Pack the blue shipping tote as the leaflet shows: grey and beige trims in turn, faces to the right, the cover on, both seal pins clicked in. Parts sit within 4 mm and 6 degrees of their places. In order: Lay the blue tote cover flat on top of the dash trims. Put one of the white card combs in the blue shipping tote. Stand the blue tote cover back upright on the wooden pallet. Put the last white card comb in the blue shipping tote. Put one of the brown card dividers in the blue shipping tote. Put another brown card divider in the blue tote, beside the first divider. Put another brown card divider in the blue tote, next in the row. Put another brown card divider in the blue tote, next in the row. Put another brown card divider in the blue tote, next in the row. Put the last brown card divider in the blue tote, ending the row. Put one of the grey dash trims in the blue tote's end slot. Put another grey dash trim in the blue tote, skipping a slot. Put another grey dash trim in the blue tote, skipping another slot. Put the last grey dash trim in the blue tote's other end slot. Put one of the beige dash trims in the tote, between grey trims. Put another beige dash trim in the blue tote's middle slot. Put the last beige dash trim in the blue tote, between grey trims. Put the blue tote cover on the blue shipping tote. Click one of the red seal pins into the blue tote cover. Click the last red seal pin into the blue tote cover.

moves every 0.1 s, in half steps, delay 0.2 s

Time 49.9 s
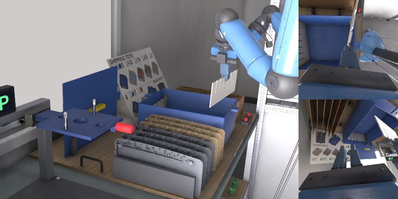C518 R591563619435575488518500402016e668553565 L574578563515595527584502446002e595557482

hold
hold
L500520498500498500500
L501538496500496500500
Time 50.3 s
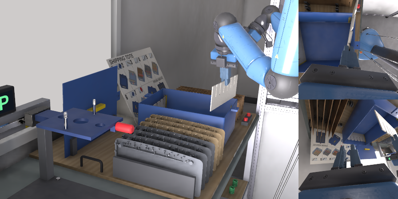C518 R591563619435575488518500402016e668553565 L574580564516596525583501445002e595557482

L507534495500488500500
L514520493500478500500
L514510493502478500500
L511506494502484500500
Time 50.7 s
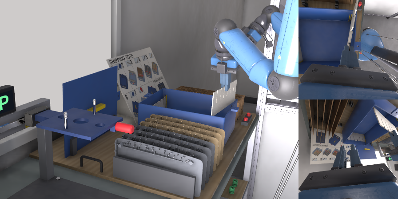C518 R591563619435575488518500402016e668553565 L575587563514596526587500451002e597557478

L507504497500492500500
hold
hold
hold
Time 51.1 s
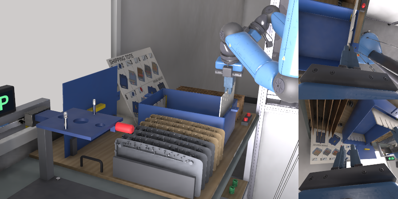C518 R591563619435575488518500402016e668553565 L578588562511596527592501460002e599557475

L500504500
L502508500
L502516500
L500524500
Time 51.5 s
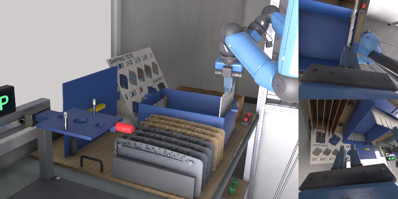C518 R591563619435575488518500402016e668553565 L577589562511596527592501460002e599557475

L500536500
L500548500500498500500
L500556500
L500556500
